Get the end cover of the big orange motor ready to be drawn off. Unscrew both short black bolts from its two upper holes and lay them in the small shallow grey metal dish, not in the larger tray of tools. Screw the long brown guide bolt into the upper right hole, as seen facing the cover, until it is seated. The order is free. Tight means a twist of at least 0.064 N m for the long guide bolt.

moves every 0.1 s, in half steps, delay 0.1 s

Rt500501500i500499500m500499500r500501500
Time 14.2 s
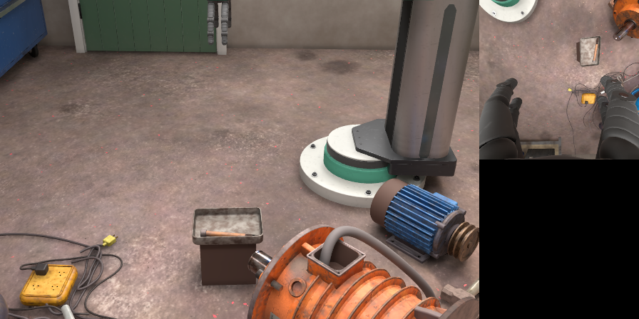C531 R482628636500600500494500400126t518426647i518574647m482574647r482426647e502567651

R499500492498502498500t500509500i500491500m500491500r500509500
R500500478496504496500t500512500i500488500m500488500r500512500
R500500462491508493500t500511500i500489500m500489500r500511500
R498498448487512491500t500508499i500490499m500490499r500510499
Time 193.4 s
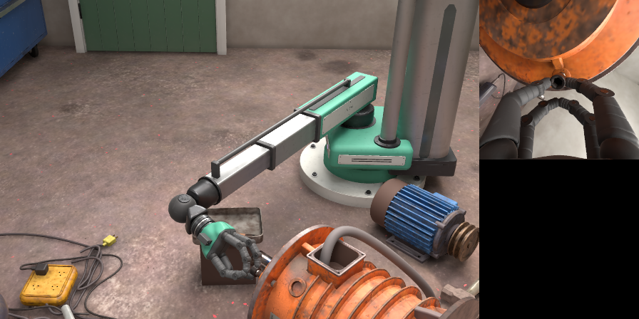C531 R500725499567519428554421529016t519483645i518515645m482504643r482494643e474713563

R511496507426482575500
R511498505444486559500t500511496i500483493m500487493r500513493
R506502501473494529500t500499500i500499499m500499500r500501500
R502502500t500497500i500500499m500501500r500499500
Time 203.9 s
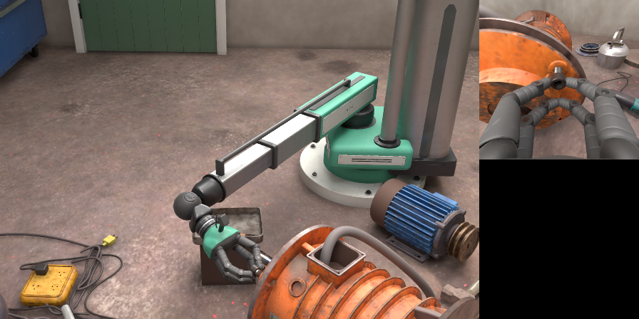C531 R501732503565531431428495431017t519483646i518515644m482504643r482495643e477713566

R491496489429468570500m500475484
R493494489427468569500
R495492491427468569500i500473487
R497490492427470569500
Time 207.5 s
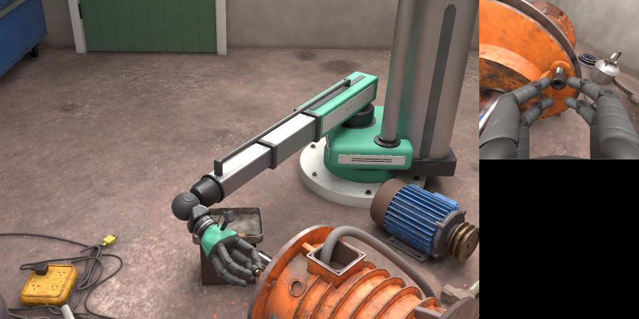C531 R501732503565531431432481429024t519480646i518520645m482517645r482482645e476713565

R509500509552526446500t500503500i500498501m500498501r500502501
R504500504523512473500t500505500i500497501m500498501
R502500500505502493500m500497501
Rt500499500i500496500m500496500r500503501
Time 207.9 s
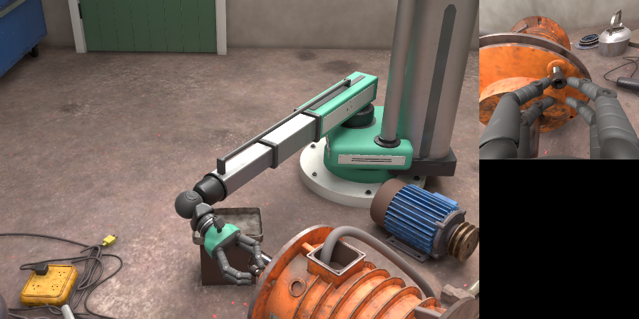C531 R502732505565532431424525440022t519481647i518519646m482518646r482483646e478713567

Ri500495500m500495500r500503501
Ri500499500m500495500r500503501
Rm500496500r500504500
Rt500504498i500493497m500495498r500505498
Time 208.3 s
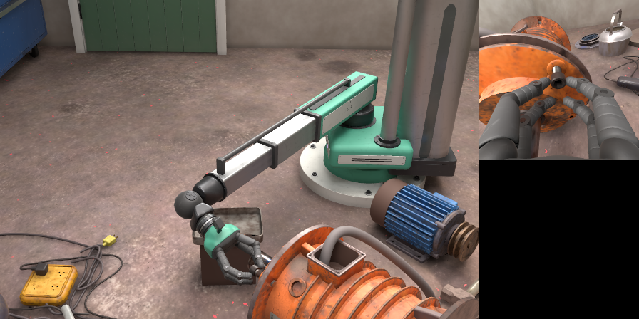C531 R502732505565532431424525440022t519479647i518517647m482513646r482486646e478713567

Rt500514495i500479491m500483492r500517492
Rt500522490i500468483m500473484r500527484
R498500498484492516500t500518493i500473488m500481490r500519490
R491500493457480545500t500514495i500479491m500488494r500512494
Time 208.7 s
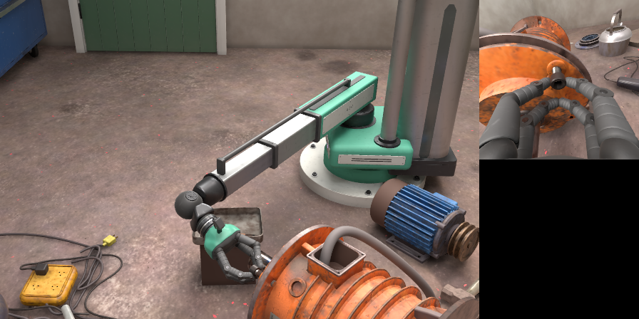C531 R502732504565532431424523439017t519482646i518515646m482505643r482495643e478713566

R489498489439470563500t500516494i500475489m500485493r500515493
R489496489431468568500t499519492i500472486m500482490r500518490
R493492489429468568500t500521491i500470484m500479488r500521488
R497488490427468569500t500522489i500467482m500476485r500524485
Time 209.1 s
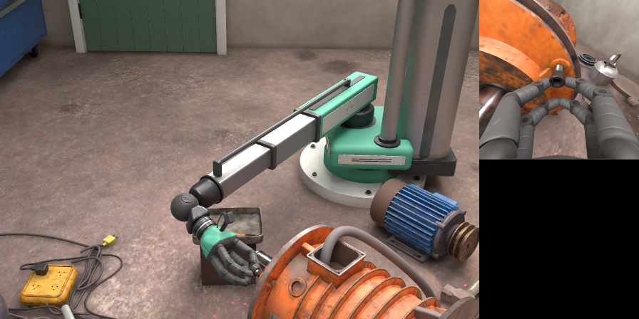C531 R499733502564532430443459429015t518483646i518514646m482505643r482495643e475713564

R499486492427466569500i500468482
R504484496427466567500
R506484499427468567500i500469483
R510486501425470569500
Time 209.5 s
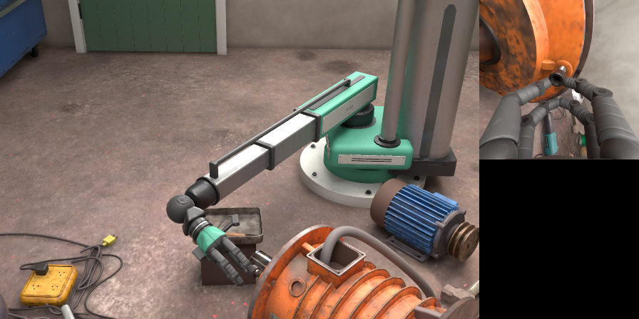C531 R497729499565527429492409458014t519483646i518513645m482505643r482495643e473713562

R513488505425472571500
R515490506425474571500
R515494510427476571500
R517496510428476572500
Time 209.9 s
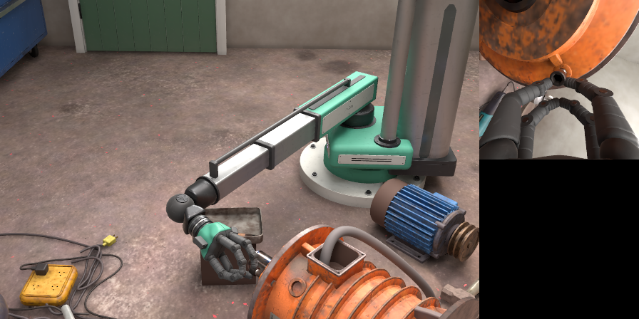C531 R498725499566521428544411515013t518485645i518514645m482505643r482495643e473713562

R517500512428478574500
R518502514428480574500
R515506510444484559500t500510496i500481492m500487493r500513493
R509510505475492531500t500499500i500499500m500499500r500501500
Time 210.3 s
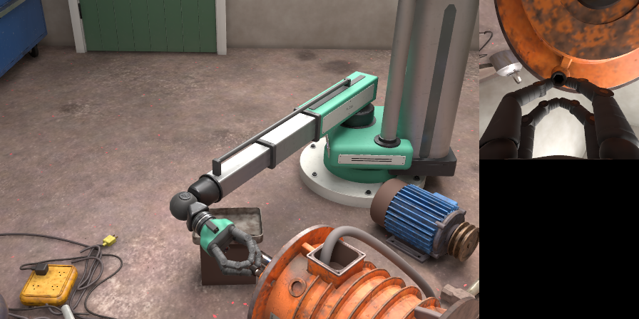C531 R501722501567516428572464559013t518486644i518515646m482505643r482495643e475713564

R504512502495498511500t501498500i500500499m500501500r500499500
Rt501497500i500501499m500502500r500498500
Rt501497500i500500499m500503500r500497500
Rm500503500r500497500
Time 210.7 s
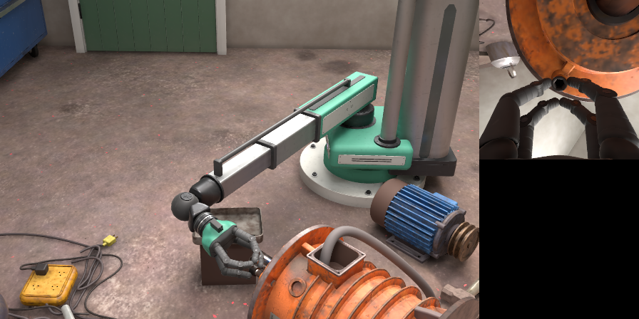C531 R502724501567518428574474562022t518482645i518520646m482508644r482492643e476713565

Rt500498500
Rt499500500
R498502498516504484500t500503500
R493504495545512455500t500503500i500499499
R489506491565518436500
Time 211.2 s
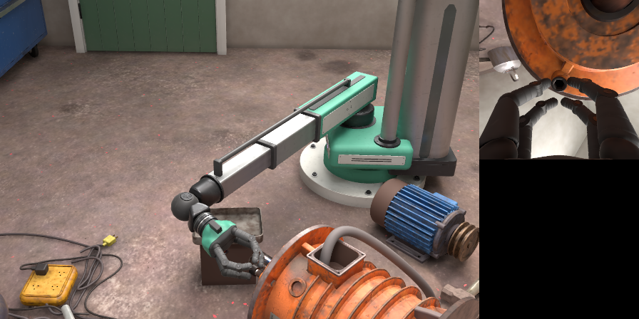C531 R501724501567518428572461557023t518481645i518520646m482510644r482490644e476713565

R489510491571520432500
R491512495573520431500
R492514497575522431500
R494516499575524431500
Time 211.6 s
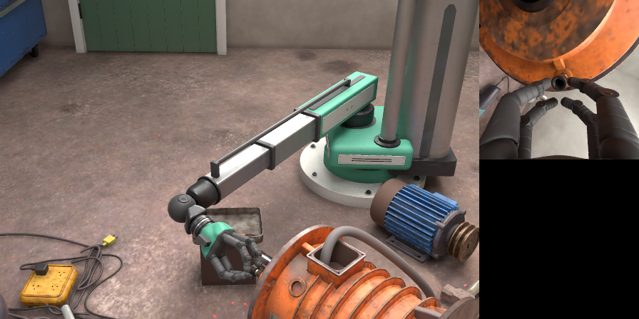C531 R499726499567522429542410511022t518483645i518521645m482510644r482490644e474713563

R496516502573526433500
R501514506573526433500i500497500
R503514508573528431500t500501499
R503514508573530431500
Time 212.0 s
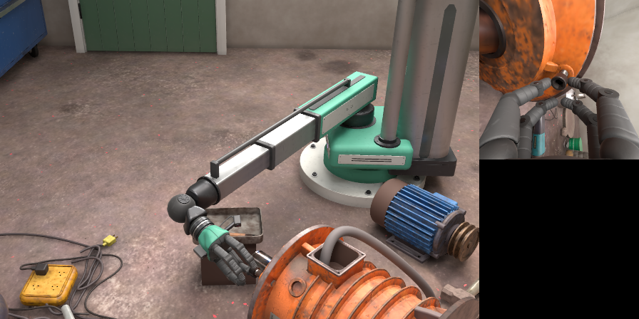C531 R499730500566528430489411455022t518482645i518521646m482510644r482490644e474713563

R505512509571530432500t500501499i500498499
R507510511571530432500t500502499
R510506513569532432500
R510502513569532430500t500503499
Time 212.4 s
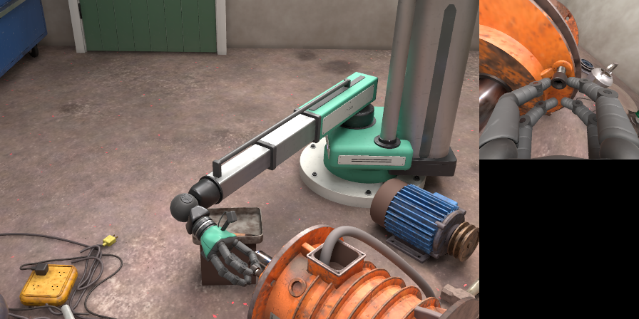C531 R500732502565531431441464428022t518482645i518519645m482510644r482490644e475713564

R511500511569532430500i500499500
R509498507552526446500i500500501
R504498504525512475500i500501501
hold
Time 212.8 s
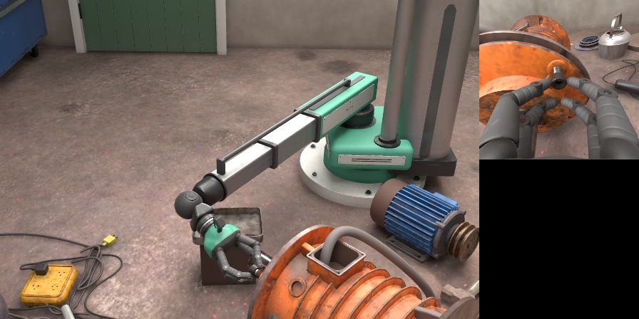C531 R502732505565532431424524440021t518482644i518520646m482510644r482490644e478713567

Rt501503500
R500500500500500500500
hold
Rt500503499
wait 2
Rt500497502i500496501m500501503r500499503
hold
Ri500501500m500500502
Rt500504498i500494497m500496498r500503498
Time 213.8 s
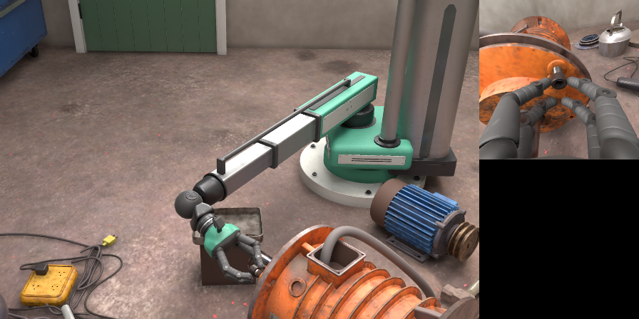C531 R502732505565532431424525440023t518480646i518519647m482511646r482489646e478713567

R500500500t500514494i500480491m500483491r500517491
Rt500524490i500467484m500471483r500529483
R496500498486494516500t500525489i500465482m500472483r500528483
R491500493459480545500m500474484
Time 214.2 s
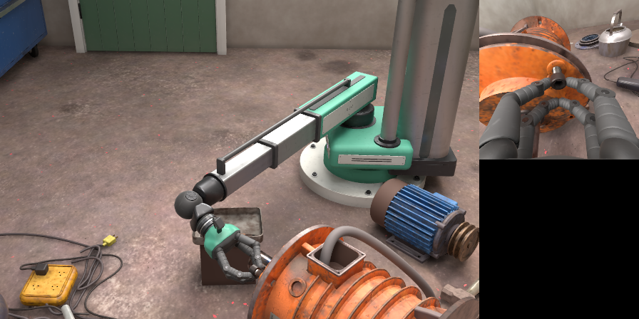C531 R502732504565532431424523439018t518483646i518517646m482505643r482495643e478713566

R489500489439470563500t500523489
R489498487433468568500
R490494487429468568500i500468483r500525485
R493492489427468569500
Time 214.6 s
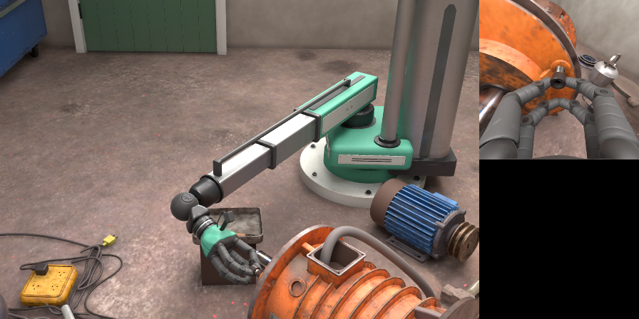C531 R499732502565531431443459429015t519483646i518515645m482505643r482495643e475713565

R497490490427468569500
R499488492427470569500
R501488494427470569500i500470485
R506488497427472571500
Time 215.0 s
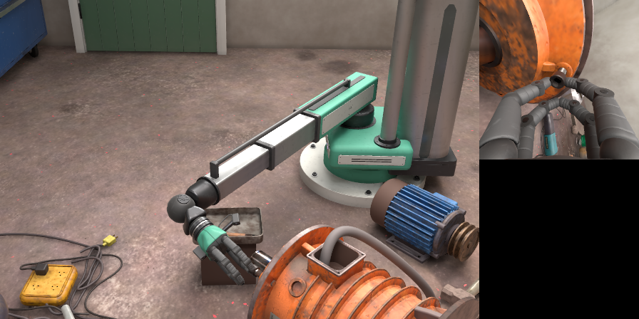C531 R498729500565526429492409459016t519483646i518514644m482505643r482495643e473713563

R508488499427474571500
R508490501427474571500
R510492503427476571500
R513494505425478571500
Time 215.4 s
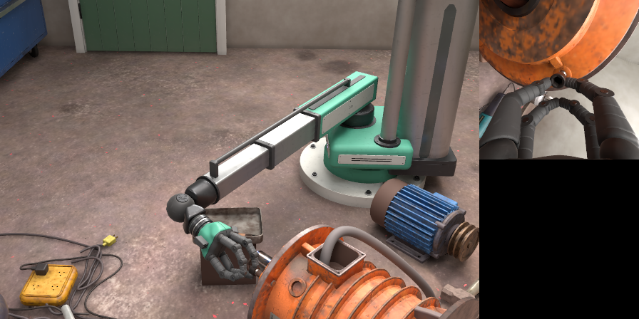C531 R499725499567521429544411515015t519483646i518515645m482505643r482495643e473713563

R513496507426480573500
R515498508428480572500
R513500505444486557500t500512495i500483493m500486493r500514493
R508504501473494529500t500499500i500500501m500499500r500501500
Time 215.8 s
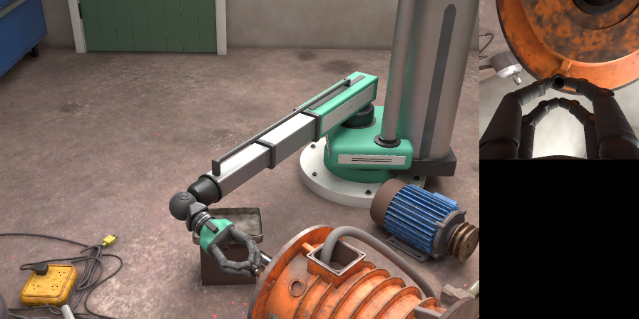C531 R501723501568517429572464560014t518484646i518515645m482505643r482495643e474713565

R506504497t500498500i500502500m500501500r500499500
Rt500497500i500503500m500502500r500498500
Rt500496500i500502499m500503499r500497499
Rt500495500i500504500m500510501r500491501
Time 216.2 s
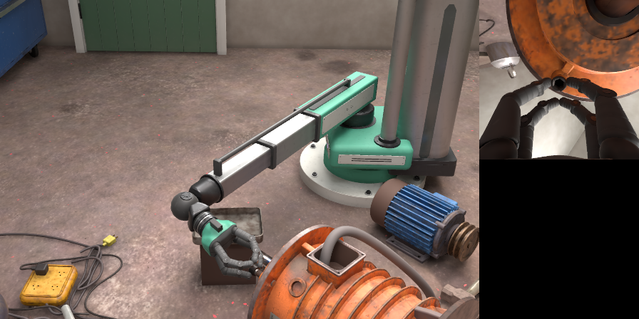C531 R502724501567518428573474563021t518482646i518519646m482507644r482492644e476713565

Rt500497501i500505501m500512502r500489502
Ri500505501m500511502r500489502
R498502498516504484500i500501501m500508502r500492502
R491504495545512455500
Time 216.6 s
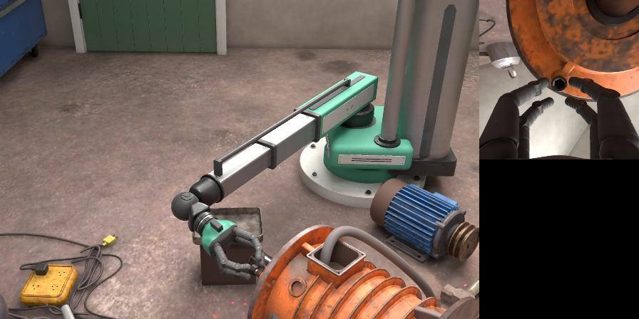C531 R501724501567518428573471562030t518478647i518524646m482518645r482482645e476713565

R489506491565518436500
R489510491571520432500i500499500
R491512495573520431500
R494514499575522431500
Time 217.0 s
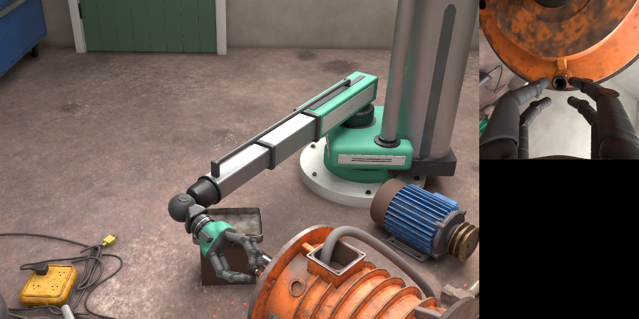C531 R499726500567521429553419525029t518478647i518523647m482521646r482479646e474713563

R496514500575524431500
R496516500573526433500
R498516504573526433500
R501514508573528431500
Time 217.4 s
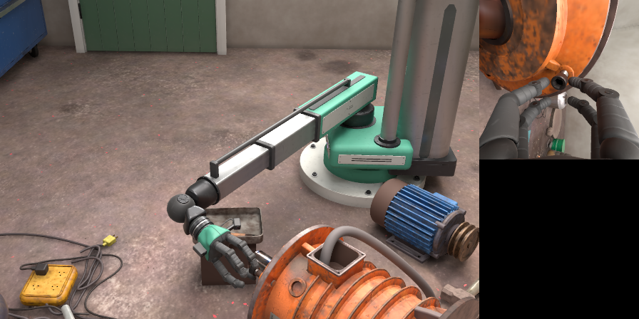C531 R498729500566526429503405468029t518478647i518523647m482522646r482479646e473713563

R503512510573530431500
R505512509571530432500
R507510511571530432500
R509506511569532432500
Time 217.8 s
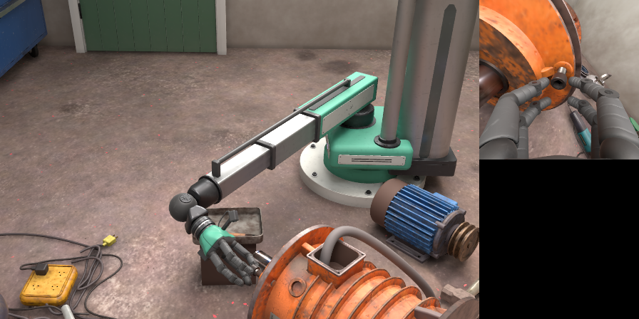C531 R499732502565530430451447431029t518478647i518523647m482522646r482479646e474713564

R511502511569532432500
R511500511569532430500
R509500509552526446500t500506500i500495500m500495500r500504500
R505500506525512475500
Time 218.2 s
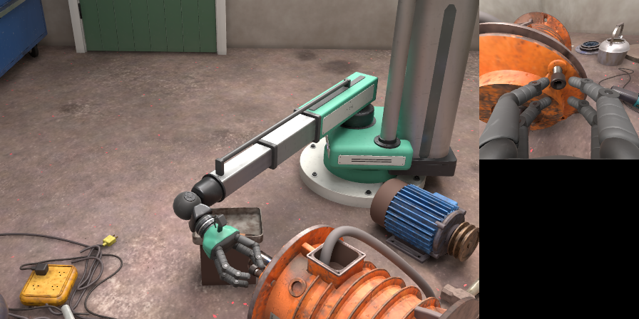C531 R501732504565531431424516437029t518478647i518522647m482521646r482479646e477713566

Rt500506500i500495500r500504500
Rt500500499i500495500m500495500r500504500
R500498498500500500500i500495500m500495500r500504500
Ri500499500m500495500r500504500
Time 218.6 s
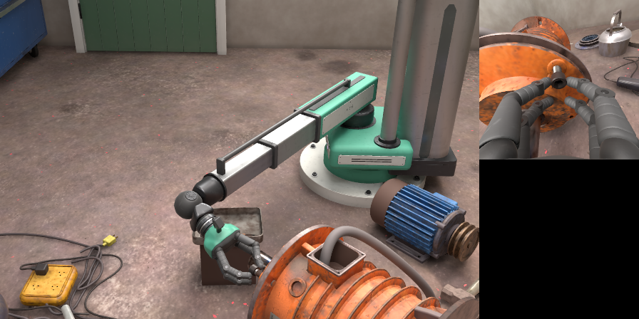C531 R502732505565531431424525440020t518481647i518517647m482516647r482483646e477713567

Ri500501500m500495500r500504500
Rr500504500
R500500500t500504499i500492497m500495498r500505498
Rt500513495i500478491m500483491r500517492
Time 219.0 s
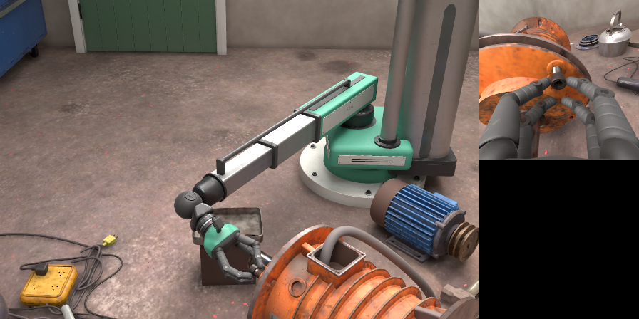C531 R502732505565531431424525440021t518480646i518518647m482511647r482488646e477713567

Rt500522490i500467483m500472483r500527484
Rt500524488i500466480m500473482r500527483
R498500498486492518500t500524489i500466481m500474484
R491500493459480545500r500525485
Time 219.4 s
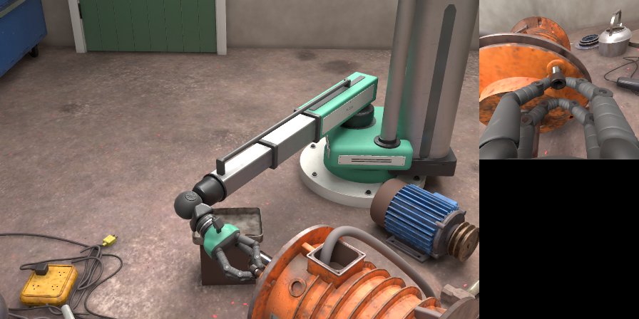C531 R502732504565531431424523439016t518483645i518514646m482504643r482494643e477713567

R489498491439470563500
R489496489431468570500
R493494489429468570500
R495492489429466568500
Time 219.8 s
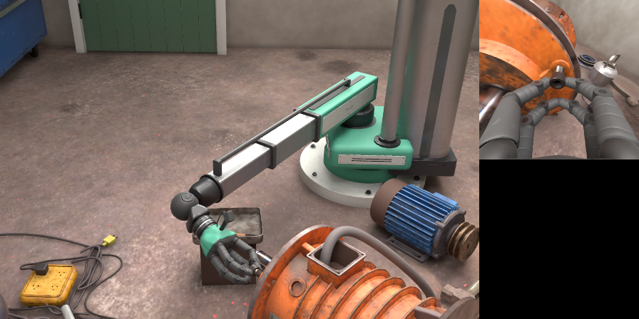C531 R499732502564531430442459429016t519482646i518514645m482504643r482494643e475713565

R497492490427466569500t499525488i500468483
R499490492427468569500
R502490496427470571500
R504490496427472571500
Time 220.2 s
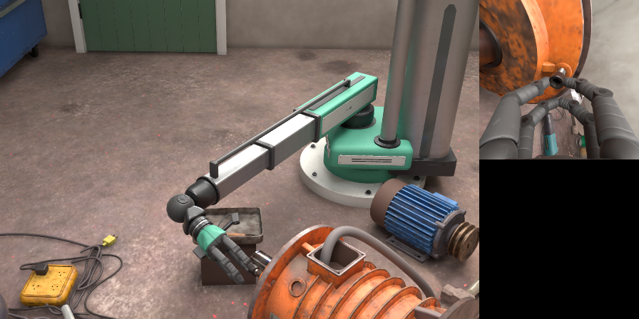C531 R498729500566526429491409459016t519481647i518513645m482504643r482494643e473713563

R506492497427474571500
R508492499425476571500i501469485m500475484
R508494501425476571500
R510496503426478573500
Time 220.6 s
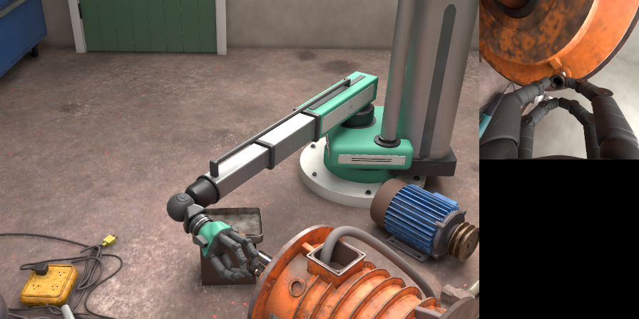C531 R499725500567521429544411515016t519482647i518514645m482504643r482494643e473713563

R511496505428480572500
R513498507428482572500i501467483
R511500505444486557500t500512495i501482493m500487493r500513494
R506502499473494527500t500499500i500499499m500499500r500501500
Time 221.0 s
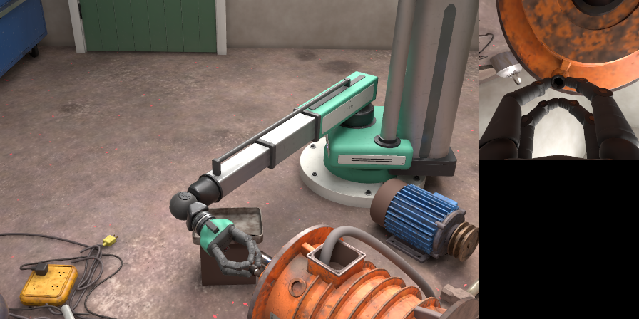C531 R501723502567518428572464559016t518484646i518515646m482504643r482494643e475713565

R504504498493498509500t500498500i500500499m500501500r500499500
Rt500496501i500501500m500502500r500498500
Rt500496500i500501499m500503499r500497499
Rt500495501i500503500m500510501r500492501
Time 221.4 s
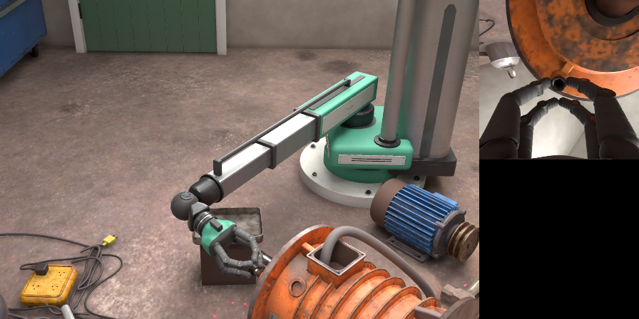C531 R501724502568518429573474563022t519481646i518518647m482506644r482491644e475713565

Rt500498500i500504500m500513502r500490502
Rm500512502r500490502
Rm500508502r500493502
Rm500505501r500495501
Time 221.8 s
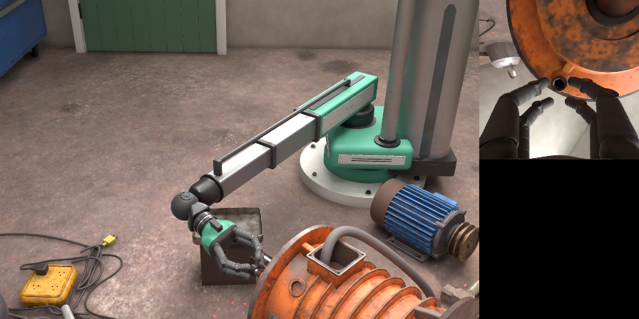C531 R501724501567518428573474563028t519478646i518522646m482518645r482482645e475713565

R496502498516504484500m500503501r500497501
R491504495545512455500
R489508491565518436500
R491510491573520431500
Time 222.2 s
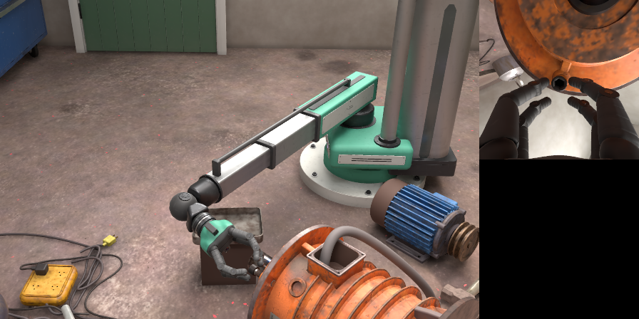C531 R500724501567519429568445549029t519478646i518523646m482522646r482478646e475713564

R491512495573522431500
R494514497573522431500
R494514499575524431500
R496516502575526433500
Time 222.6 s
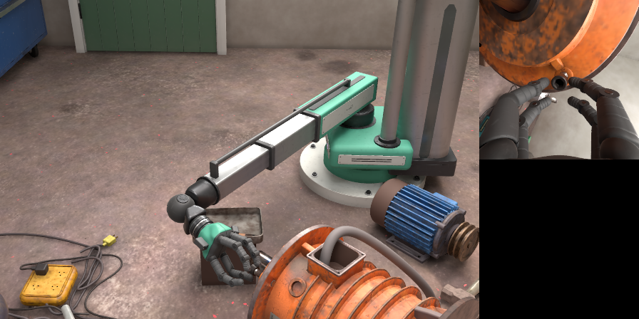C531 R498727499567523429529405497029t519478646i518523646m482522646r482478646e473713563

R499514506575526433500
R501512508573528433500
R503512508573530433500
R505510509573530433500
